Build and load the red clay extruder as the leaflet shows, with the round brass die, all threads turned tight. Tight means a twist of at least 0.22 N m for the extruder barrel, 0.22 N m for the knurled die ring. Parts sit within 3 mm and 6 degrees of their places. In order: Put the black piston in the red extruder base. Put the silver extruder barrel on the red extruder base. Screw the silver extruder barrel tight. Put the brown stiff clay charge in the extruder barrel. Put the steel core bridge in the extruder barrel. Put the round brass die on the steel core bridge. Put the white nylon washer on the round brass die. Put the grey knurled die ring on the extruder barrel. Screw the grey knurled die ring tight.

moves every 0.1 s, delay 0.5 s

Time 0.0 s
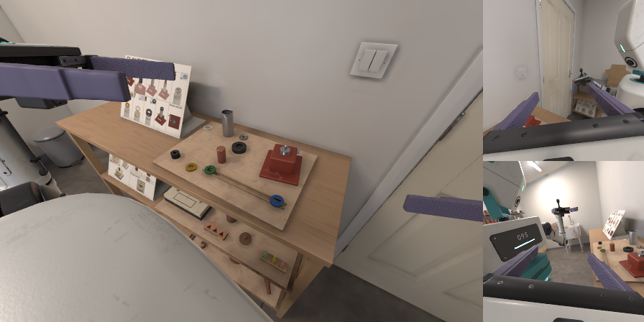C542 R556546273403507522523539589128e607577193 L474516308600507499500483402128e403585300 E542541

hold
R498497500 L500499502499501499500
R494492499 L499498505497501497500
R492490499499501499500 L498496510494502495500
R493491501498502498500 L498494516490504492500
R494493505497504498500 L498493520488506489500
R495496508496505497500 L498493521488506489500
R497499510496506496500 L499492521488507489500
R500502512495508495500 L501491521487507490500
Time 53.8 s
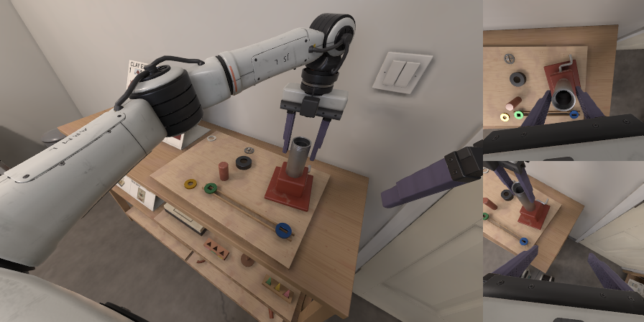C541 R573556290507592538598500482128e627524228 L539576346500600500590500455062e473526315 E521541

L500500500500452500500
L500500500500465500500
L500500500500484500500
hold
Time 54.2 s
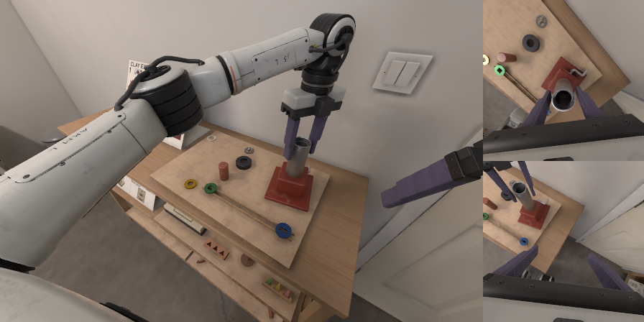C541 R573556290507592538598500482128e627524228 L539576346500600500593500536062e473526315 E521541

hold
L500500500500500500460
L500500500500500500460
L500500500500501500460
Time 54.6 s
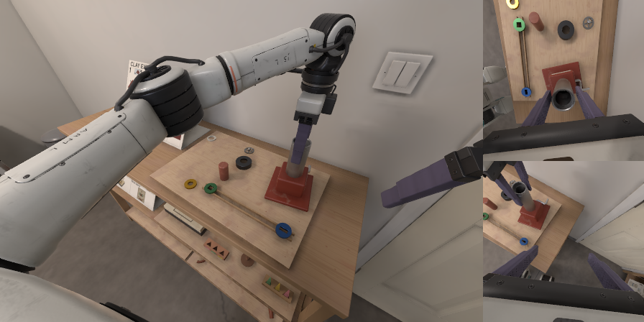C541 R573556290507592538598500482128e627524228 L539576346500600500540500592062e473526315 E521541

hold
hold
L500500500500500500490
L500500500500508500490
L500500500500522500490
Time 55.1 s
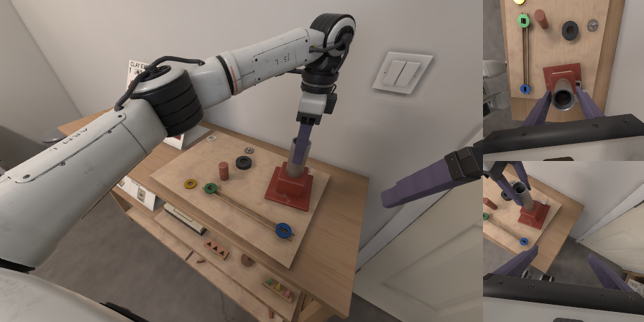C541 R573556290507592538598500482128e627524228 L539576346500600500536500593062e473526315 E521541

L500500500500536500500
L500500500500546500500
L500500500500550500500
L500500500500551500500
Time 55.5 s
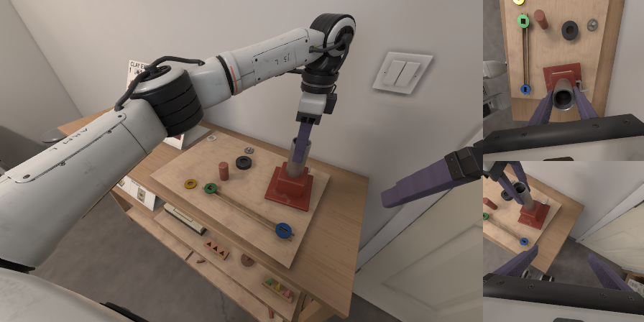C541 R573556290507592538598500482128e627524228 L539576346500600500538500592049e473526315 E521541

L500500500500547500500
L500500500500541500500
L500500500500536500500
L500500500500532500500
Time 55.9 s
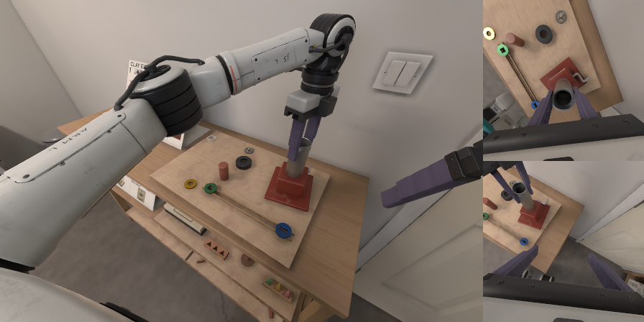C541 R573556290507592538598500482128e627524228 L539576346500600500578500563049e473526315 E521541

L500500500500530500500
L500500500500530500500
L500500500500524500500
L500500500500512500490
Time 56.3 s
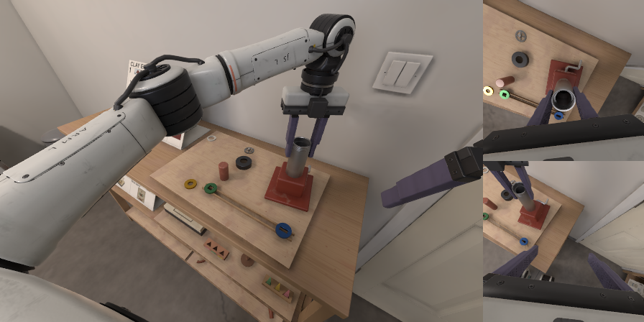C541 R573556290507592538598500482128e627524228 L539576346500600500600500497049e473525315 E521541

L499500500500504500490
L499500500500502500490
hold
hold
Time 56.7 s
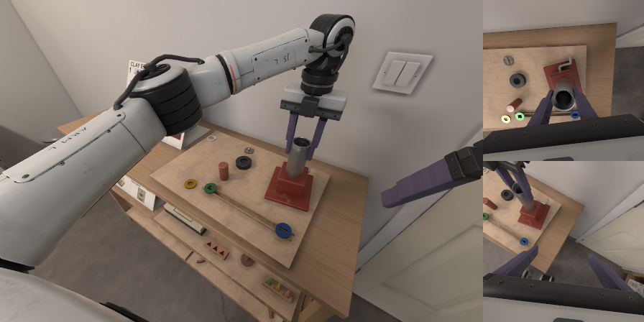C541 R573556290507592538598500482128e627524228 L539576346500600500586500449048e473525315 E521541

hold
hold
L500500500500502500524
hold
hold
hold
L499500500500501500500
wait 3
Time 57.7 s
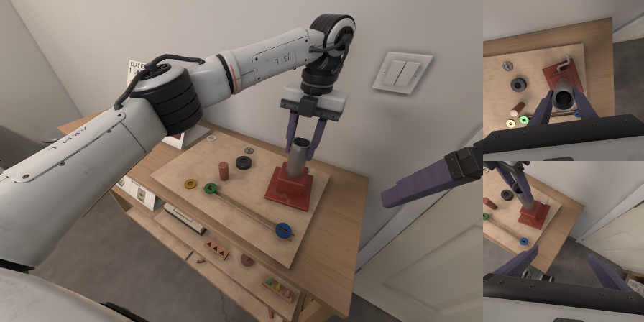C541 R573556290507592538598500482128e627524228 L539576346500600500583500444048e473525315 E521541

L501492500
L500482500
L500468499
L500458500
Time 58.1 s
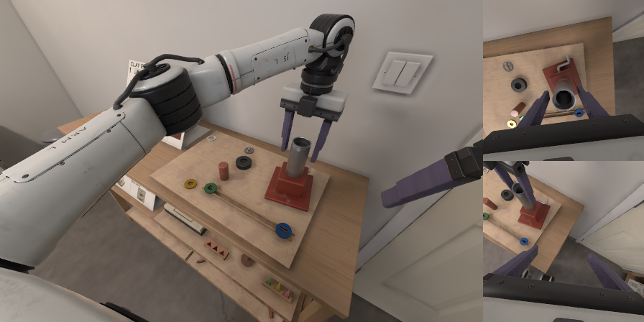C541 R573556290507592538598500482128e627524228 L539576346500600500582500443072e473525315 E521541

L497456500501500500500
L494462501502500499497
L487475504503500498500
L481489505503500498495
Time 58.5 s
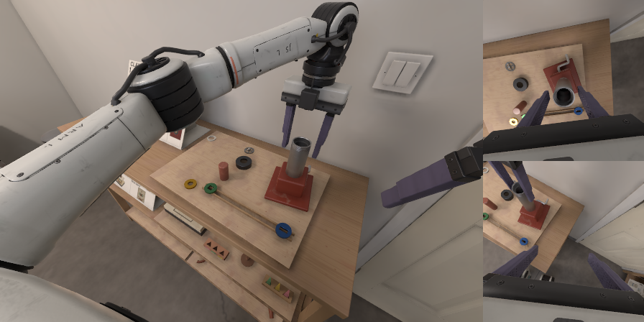C541 R573556290507592538598500482128e627524228 L539573346500600500582500443072e473523314 E521541

L474504507505499497500e453498516
L468516508506499496496e441503518
L463526508506500495500
L461533508507500495497
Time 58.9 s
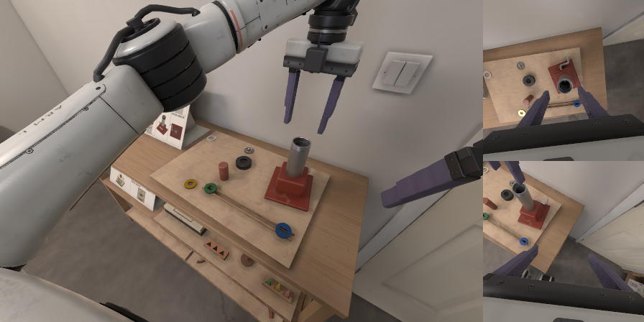C541 R573556290507592538598500482128e627524228 L537553347501600502582500443072e476513310 E521541

L461535509507499495500
L461534508507499495497
L461533508507500495500
L460533509507500495497
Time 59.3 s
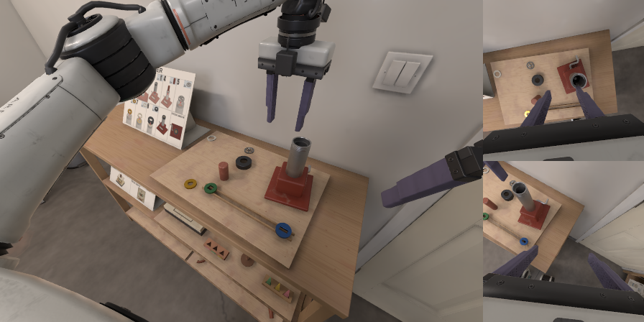C541 R573556290507592538598500482128e627525228 L525556350507599511583501444063e457513317 E521541

L461533509507500495500
L463530508507500495500
L470521506505500496500
L479513504503500498500
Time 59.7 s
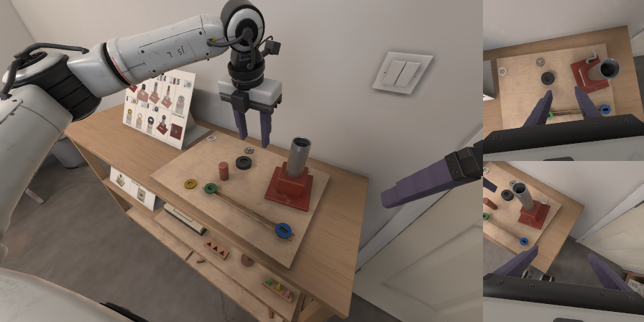C541 R573556290507592538598500482128e627525228 L507572354514596523584501445057e430523320 E521541

L490506503
hold
hold
hold
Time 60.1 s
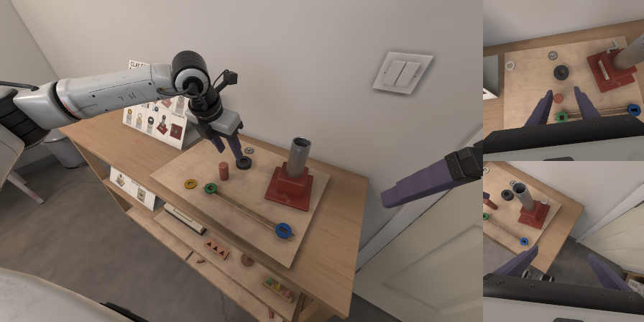C541 R573556290507592538598500482128e627525228 L490585357522592533584500445054e406533313 E521541

L500504500
L500509500
L500514500
L500517499
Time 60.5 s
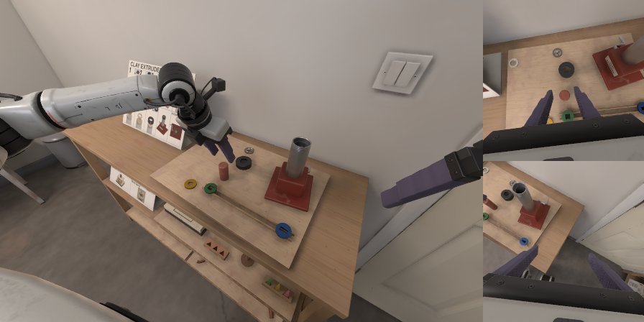C541 R573556290507592538598500482128e627524228 L486588358523591535584500445054e400535310 E521541

L500515500
L499511500
hold
L500501500
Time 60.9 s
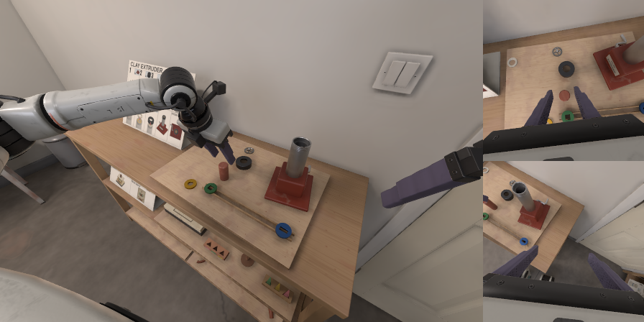C541 R573556290507592538598500482128e627524228 L486590358523591535584500445054e400536310 E521541

hold
hold
L500500500500500500460
L500500500500500500460
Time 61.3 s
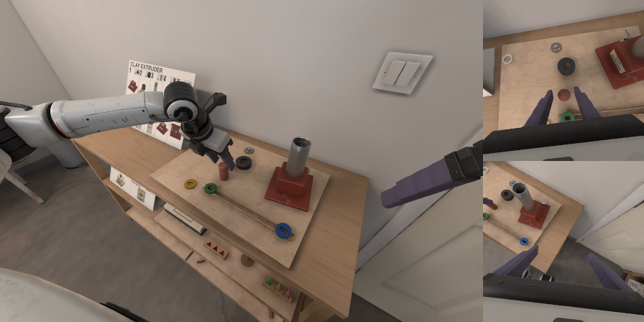C541 R573556290507592538598500482128e627524228 L486596358523591535584500445054e400538310 E521541

L500500500500500500460
L500500500500500500460
L500500500500500500469
hold
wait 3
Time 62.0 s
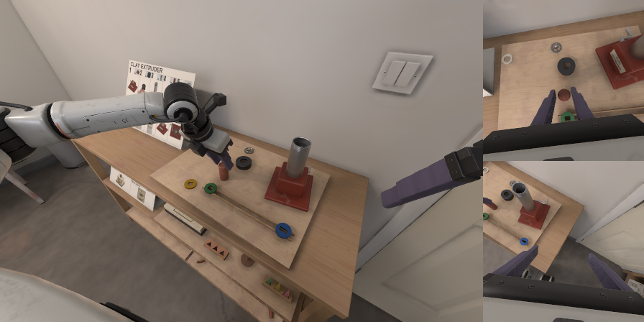C541 R573556290507592538598500482128e627524228 L486596358523591535584500445031e400538310 E521541

hold
L502492499
Re500501500 L506483499e504491503
L512469498e510485506
L516458497e515481508
L521453495e521479510
L526454494
L531457494
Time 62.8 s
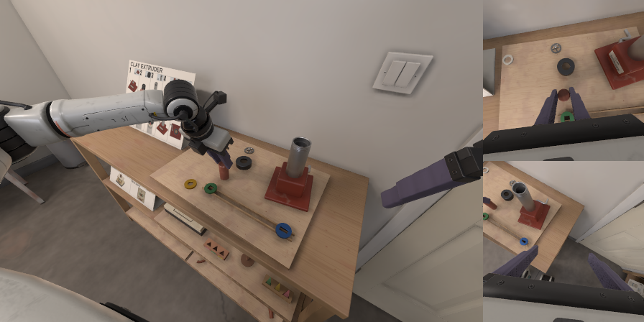C541 R573556290507592538598500482128e627524228 L487594358523591535584500445031e400538310 E521541

L535461493
L539464492
L541466492
L543466491
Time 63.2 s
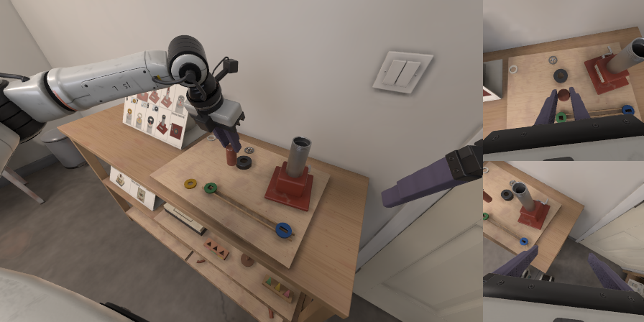C541 R573556290507592538598500482128e627524228 L495575356523591535584500445031e407530313 E521541

L543467491
L541473492
L538481493
L532493494
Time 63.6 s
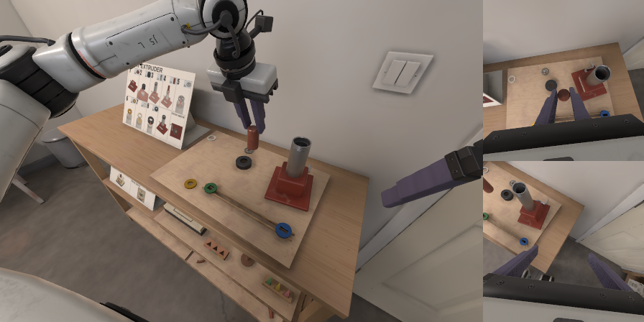C541 R573556290507592538598500482128e627524228 L511558353523591535584500445031e423520318 E521541

L525504495
L516509497
L509509498
L504505499
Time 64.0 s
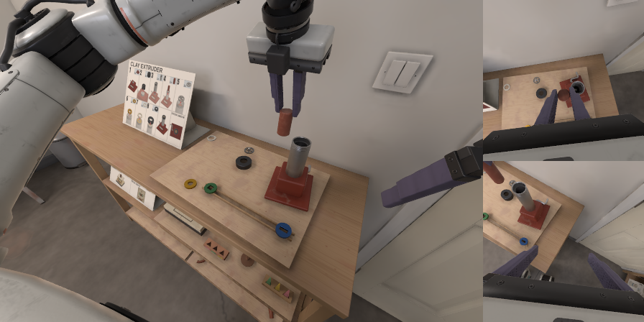C541 R573556290507592538598500482128e627524228 L530545349522591535584500445031e443511318 E521541

hold
hold
L499504500
L499509500
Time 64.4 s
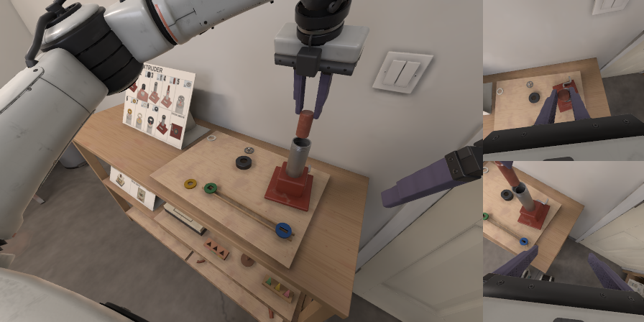C541 R573556290507592538598500482128e627524228 L539547348523591535584500445031e453510317 E521541

L500513500
L500516500
L500518500
L500518500
